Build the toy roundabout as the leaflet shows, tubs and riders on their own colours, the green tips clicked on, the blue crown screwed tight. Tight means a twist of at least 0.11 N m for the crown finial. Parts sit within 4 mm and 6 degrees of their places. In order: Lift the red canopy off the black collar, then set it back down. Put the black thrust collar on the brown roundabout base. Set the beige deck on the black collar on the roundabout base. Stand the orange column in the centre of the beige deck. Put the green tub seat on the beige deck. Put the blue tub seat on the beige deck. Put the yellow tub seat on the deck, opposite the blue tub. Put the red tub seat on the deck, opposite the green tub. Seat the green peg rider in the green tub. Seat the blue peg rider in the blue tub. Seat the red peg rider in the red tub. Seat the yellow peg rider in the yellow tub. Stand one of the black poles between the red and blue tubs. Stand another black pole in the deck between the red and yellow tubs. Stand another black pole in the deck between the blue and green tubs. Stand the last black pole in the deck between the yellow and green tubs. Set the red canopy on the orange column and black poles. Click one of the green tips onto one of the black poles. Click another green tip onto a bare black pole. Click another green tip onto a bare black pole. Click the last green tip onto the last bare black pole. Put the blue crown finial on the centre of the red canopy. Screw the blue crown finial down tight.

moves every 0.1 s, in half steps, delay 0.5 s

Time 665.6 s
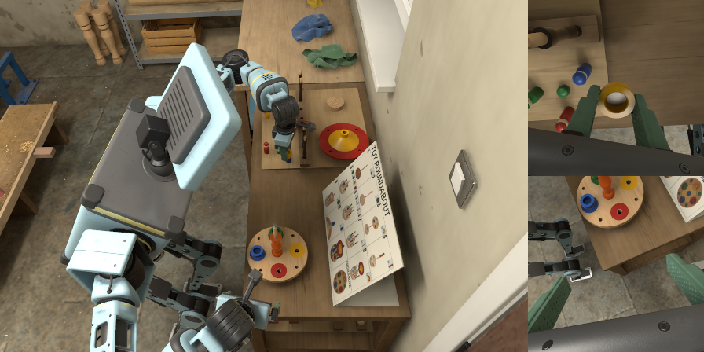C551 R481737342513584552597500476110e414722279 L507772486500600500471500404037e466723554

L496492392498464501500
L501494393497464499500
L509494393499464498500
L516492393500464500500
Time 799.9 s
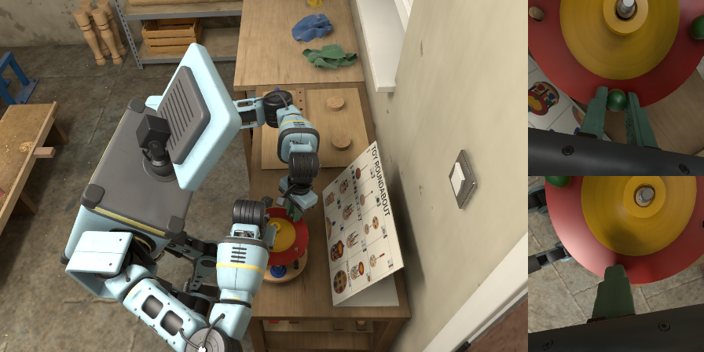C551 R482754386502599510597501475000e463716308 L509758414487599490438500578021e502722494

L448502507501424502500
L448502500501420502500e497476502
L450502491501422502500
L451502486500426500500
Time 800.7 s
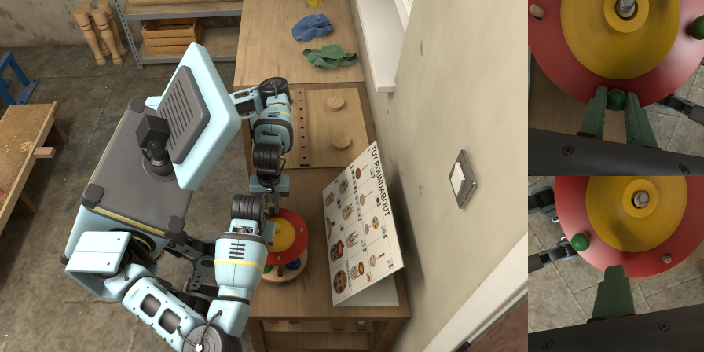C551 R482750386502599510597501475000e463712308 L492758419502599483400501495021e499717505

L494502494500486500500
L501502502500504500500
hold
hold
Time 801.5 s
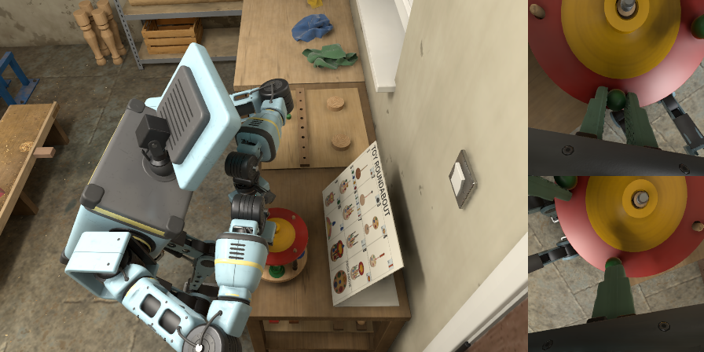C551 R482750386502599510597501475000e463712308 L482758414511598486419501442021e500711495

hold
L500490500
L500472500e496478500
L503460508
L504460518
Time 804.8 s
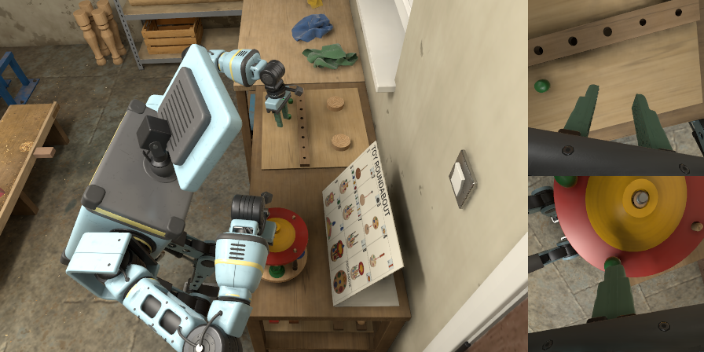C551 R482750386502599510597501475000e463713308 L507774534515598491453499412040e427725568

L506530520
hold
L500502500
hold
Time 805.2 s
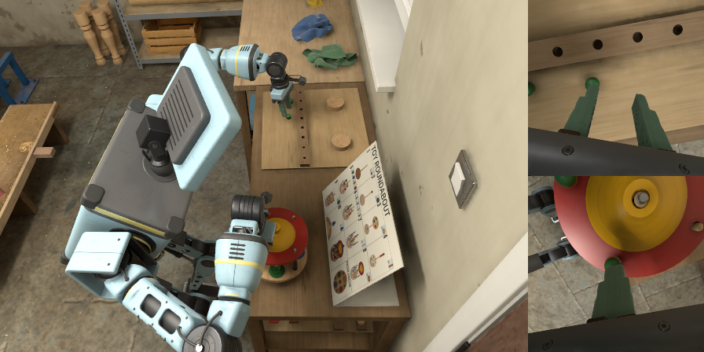C551 R482750386502599510597501475000e463713308 L511781555516598492460499408040e426725569

hold
hold
L501512497
L501524497
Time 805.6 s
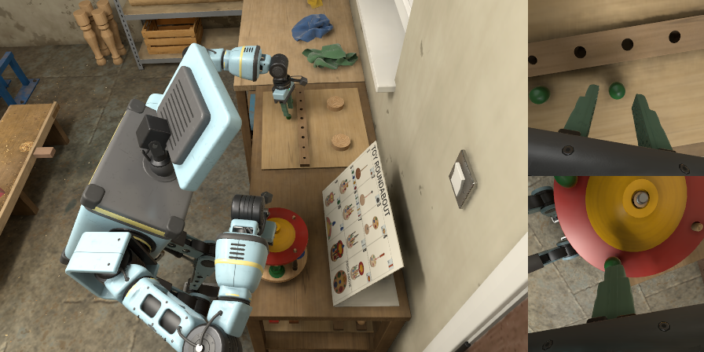C551 R482750386502599510597501475000e463713308 L513788561516599493461499408040e427725568

L502530499
L500530500
L500526500
L500518500
hold
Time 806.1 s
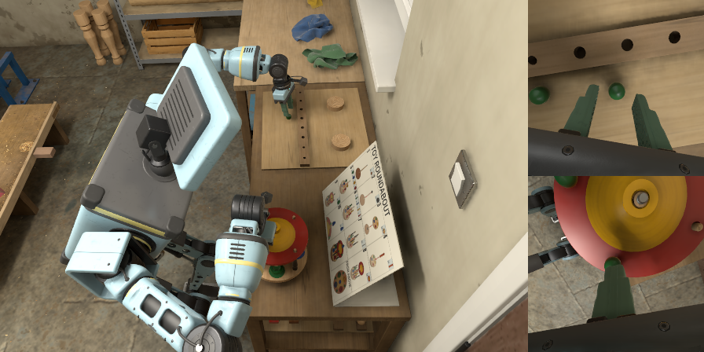C551 R482750386502599510597501475000e463713308 L513788561516598493461500408040e427725568

hold
L500504500500500500460
hold
hold
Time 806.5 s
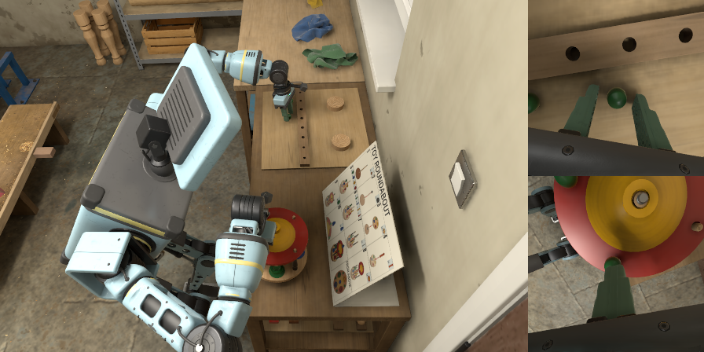C551 R482750386502599510597501475000e463713308 L513795561516599493461499408040e428726568

hold
hold
hold
L500482496
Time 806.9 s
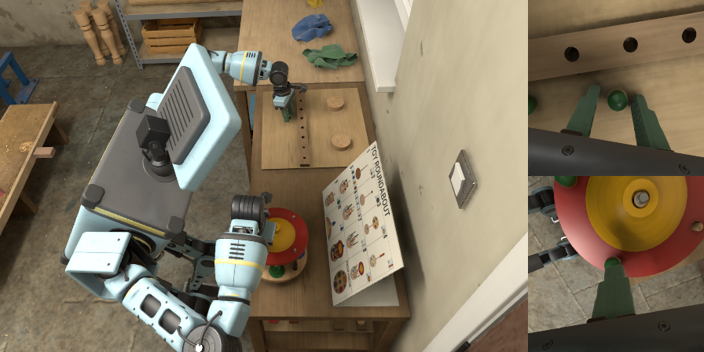C551 R482750386502599510597501475000e463713308 L513795561516598493461500408031e428726568

L499462487500502500500
R500500500 L500450462500508500500
L501448433500516500500
L500452413500528500500
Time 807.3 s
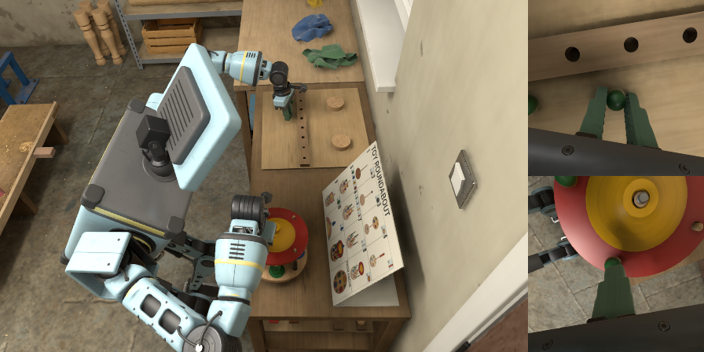C551 R482750386502599510597501475000e463713308 L513795561516598493461500408021e428726568

L499460404498538501500
L500466398498544501500
L499470397500546500500
L498472395500546500500
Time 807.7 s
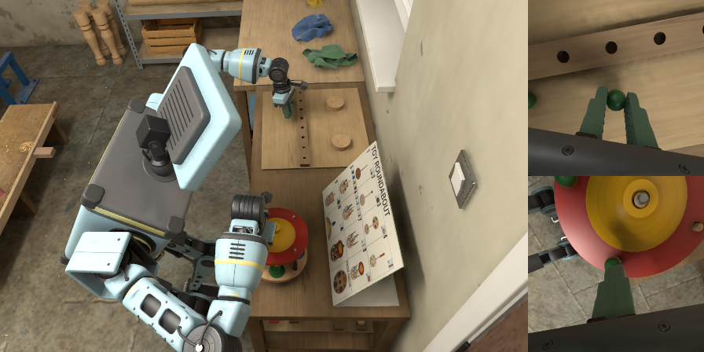C551 R482750386502599510597501475000e463713308 L513787555516598493457500410021e427725568

L499472397498546501500
L499472397498546501500
L499474397498546501500
L497474398500546500500
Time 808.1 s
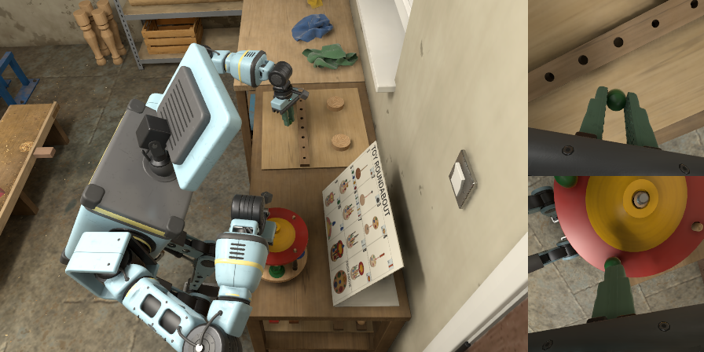C551 R482750386502599510597501475000e463713308 L512778534513598488432500426021e432725568

L499472400500546500500e574484471
L497472398498546501500e577478461
L500472398498544501500e578482456
L499474400500544500500
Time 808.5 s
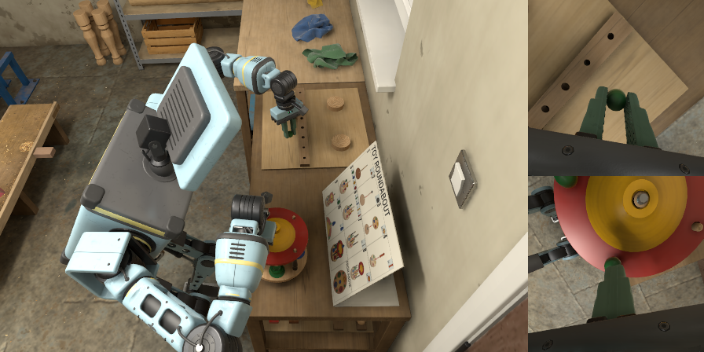C551 R482750386502599510597501475000e463713308 L512772510508598485411500454021e443726565

L499472400499546498500
L497472398498546501500
L499472397498546501500
L500472398499546498500e568478420
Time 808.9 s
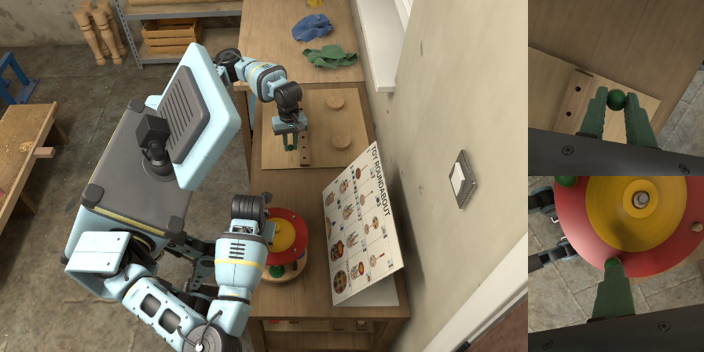C551 R482750386502599510597501475000e463712308 L511766488502599483401500488021e460724558

L499472400499544498500
L499472400498544501500
L500474398498546501500
L500476398500546500500e543480400
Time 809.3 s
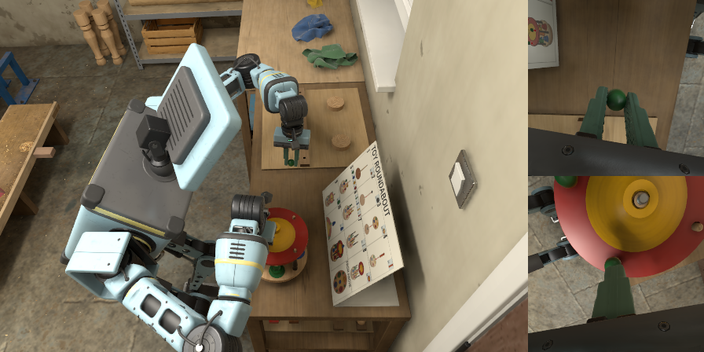C551 R482750386502599510597501475000e463713308 L511760465495598483403499523021e477721545

L499480400499542498500
L500486401499534498500
L500496410500524500500
L499512434500514500500
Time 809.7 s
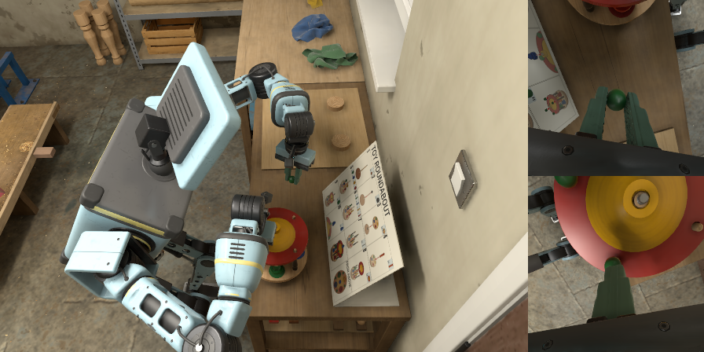C551 R482750386502599510597501475000e463712308 L510754445491598485414499551021e491718525

L500522462497506499500
L500516486
L501506497
hold
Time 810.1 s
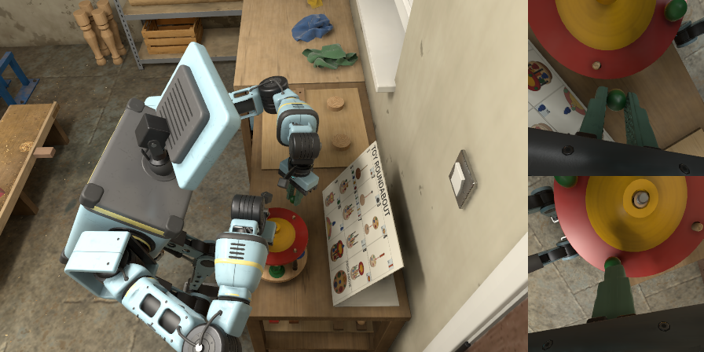C551 R482750386502599510597501475000e463712308 L510750420486598490436499577021e500714502

hold
R497504502 L500506500502500499500
R493510504 L501514502502500496500e500496500
R495510503 L500514500
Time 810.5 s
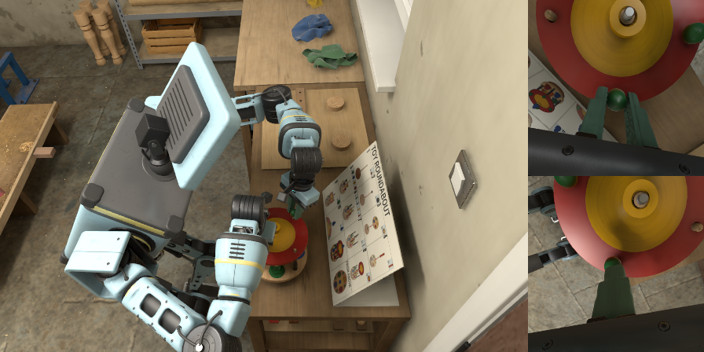C551 R482750386502599510597501475000e463712308 L510753413486598489440500580021e501716493

R498508501 L500510500
R500508500 L500510500
R500512500 L500514500
R500514500 L500516500
R500516500 L501520502
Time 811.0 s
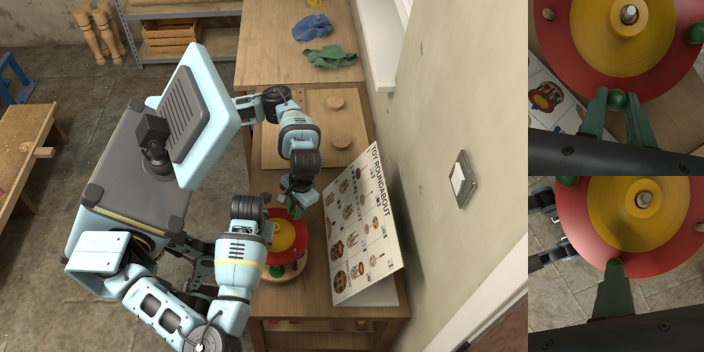C551 R482751386502599510597501475000e463713308 L510755413487599490440500580021e501716493

R502520499 L501526502
R502524499 L503528501
L503522501
R502522499
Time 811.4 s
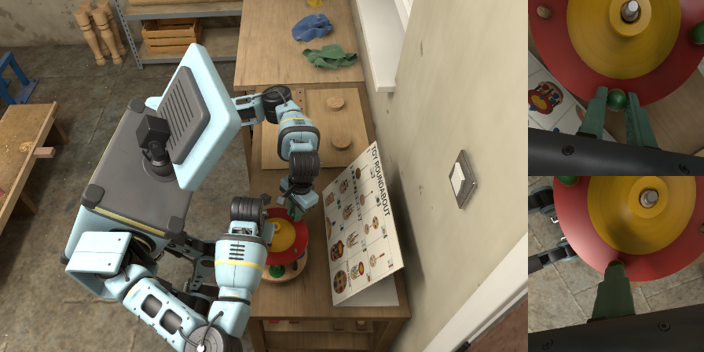C551 R482753387502599510597501475000e463714308 L510757413488599490440501580021e501717493

R502516499 L503516501
R502510499 L503510501
R502500499 L503506501
R502490499 L501502502503498501500
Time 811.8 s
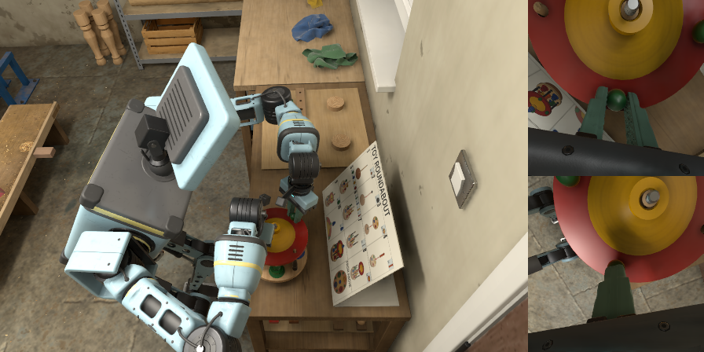C551 R481753387503599510597500475000e463715308 L509758413488599490440501580021e501718494

R500484500 L493500507502484499500
R500484500 L482500513500470500500
R500490500 L475500520500456500500e493490535
L469502522500444500500e492490540
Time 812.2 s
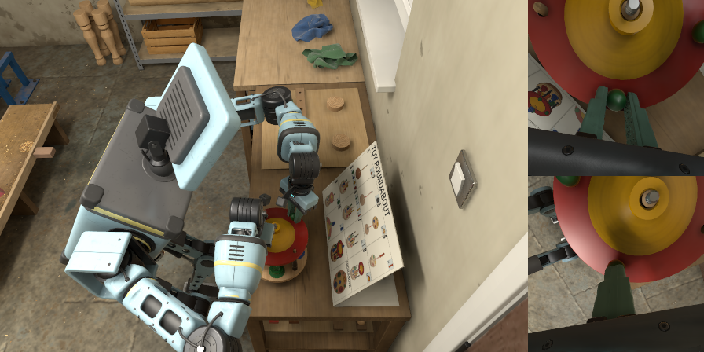C551 R481753387502599510597500475000e463715308 L510758413487599490440501580021e501718494

L458502519500434500500e491486539
L451502516501426502500
L447500510501420502500
L444500502501418502500
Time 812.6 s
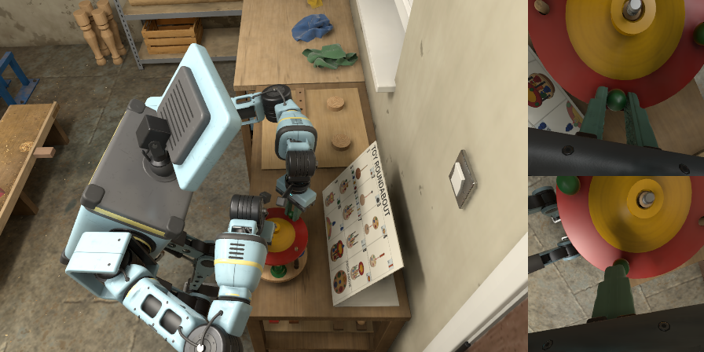C551 R481750387502599510597501475000e463713308 L507758415489599488428500569021e501718496

L445502492501418502500
L448502485500422500500e500470474
L458502482500430500500e499464465
L464502480501438502500
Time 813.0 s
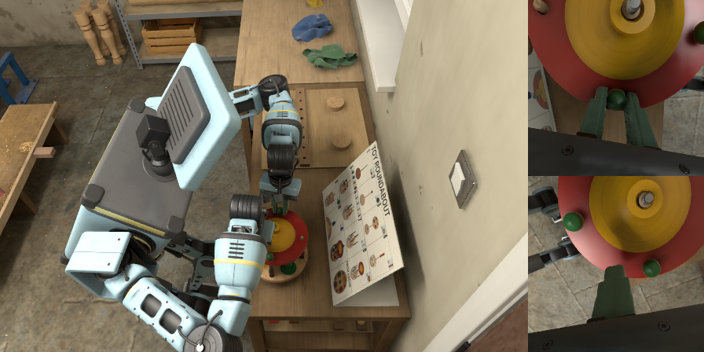C551 R482750387502599510597501475000e463713308 L498758419497599484403501523021e499714504

L474502481499450503500
L480502484498462501500
L491502494500484500500
L501502502501504502500
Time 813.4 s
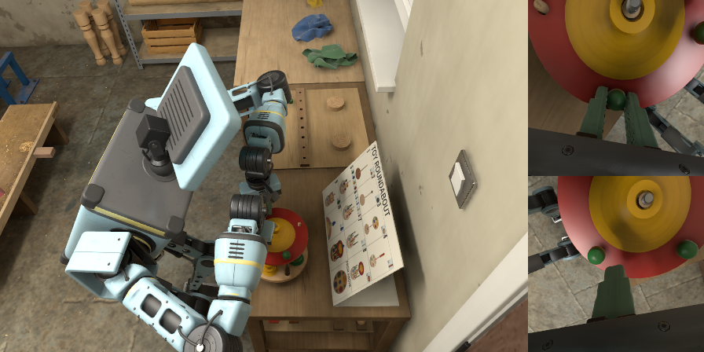C551 R482750387502599510597501475000e463713308 L488758417506599484405501470021e499709502

L503502505
L502502503500504500500
hold
hold
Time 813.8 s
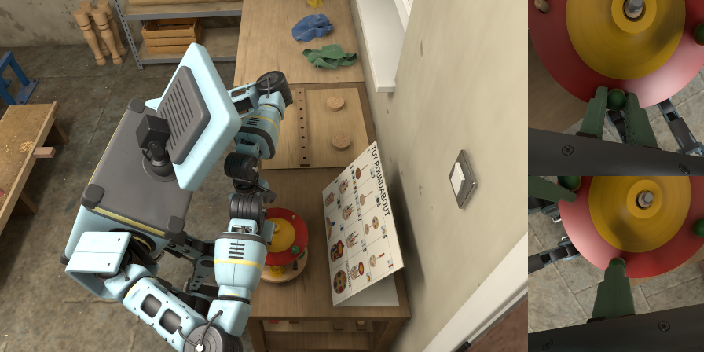C551 R482750386502599510597501475000e463713308 L482758413511598487423500436021e499704495

L501502502501500502519
hold
L502500499500500500500
hold
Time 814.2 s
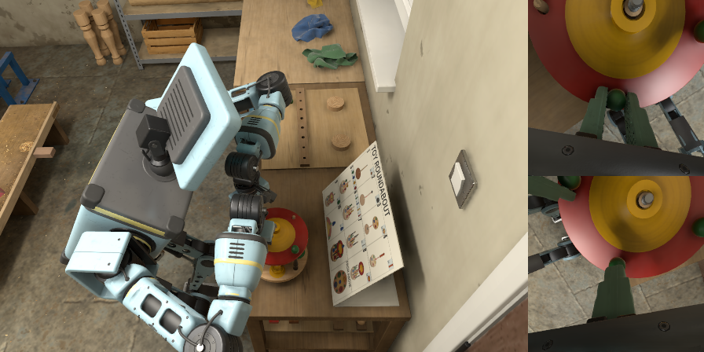C551 R482750387502599510597501475000e463713308 L482758414511598487422500437021e499704495

L502490499
L500474500
L503460508
L504458518
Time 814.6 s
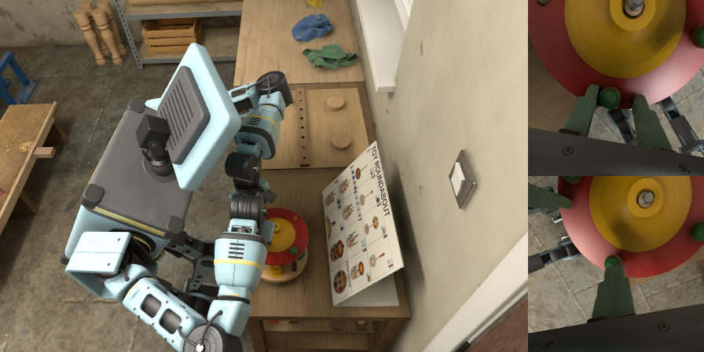C551 R482750386502599510597501475000e463713308 L482758414511599487422500437040e499704495

L509468541500498500500
L514484571500494500500e482498577
L518498593500490500500e473504597
R499500503 L519510602500486500500
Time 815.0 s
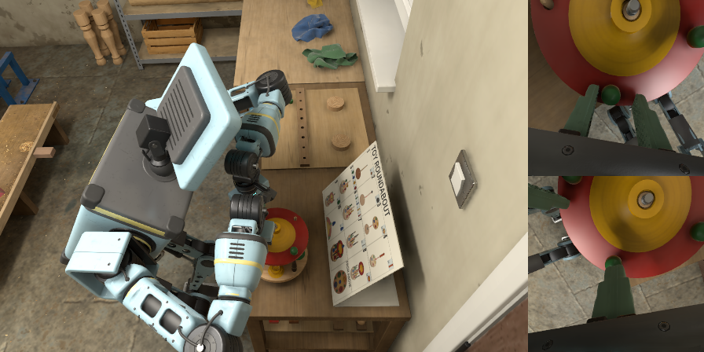C551 R482750386502599510597501475000e463713308 L482754414511599487422500437040e498703495

L519516602500482500500
L519518602501480502500
L519520602503482501500
L519520602502482499500
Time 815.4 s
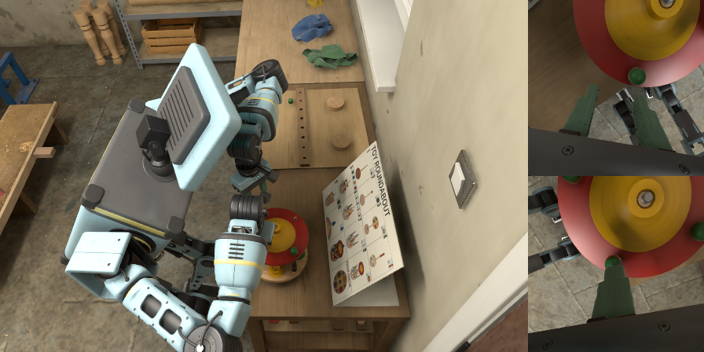C551 R482750386502599510597501475000e463713308 L484749426511598487424500435040e496701506

L518520600500480500500e426526586
L519520599500480500500
L520520600502482499500
L519520602503482501500
